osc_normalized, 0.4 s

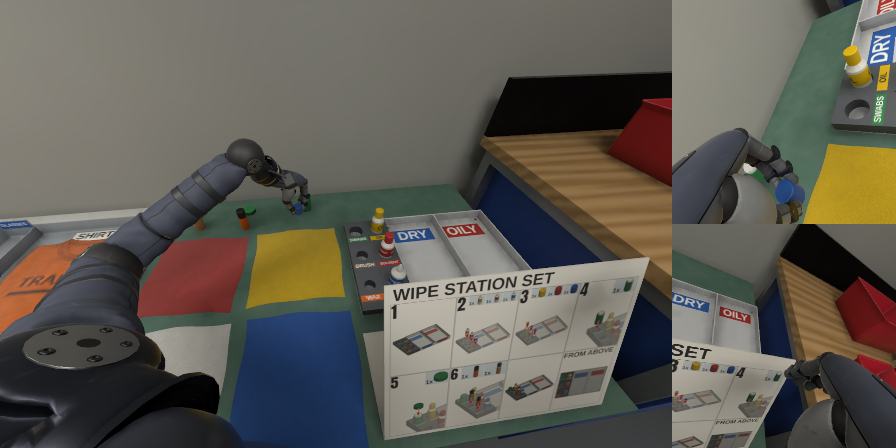R 390 -290 332, 0 0 -100, 100 0 0, 96, tips 15 -12 123, 21 106 124, 4 106 125, -13 107 122, -28 104 102. L 556 345 129, 0 0 -100, -98 22 0, 13, tips 16 -32 124, 24 -60 126, 6 -60 125, -10 -43 56, -22 -42 51. Base. Head 24 44. Camera 125 34 566, 66 29 -69, 41 -91 0

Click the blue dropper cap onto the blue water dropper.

[0.000, 0.000, 0.000, 0.000, 0.000, 0.000, -1.00, 0.000, 0.000, 0.000, 0.000, 0.000, 0.000, 0.000, 0.000, 0.000, 0.000, 0.000, 0.000, 0.000, 0.000, 0.000, -0.162, -0.488, 0.055, 0.000, 0.000, -0.379, 1.00, 0.000, 0.000, 0.000, 0.000, 0.000, 0.000, 0.000, 0.000, 0.000, 0.000, 0.000, 0.000, 0.000, 0.000, 0.000, 0.000, 0.000, 0.000, 0.000, 0.000]
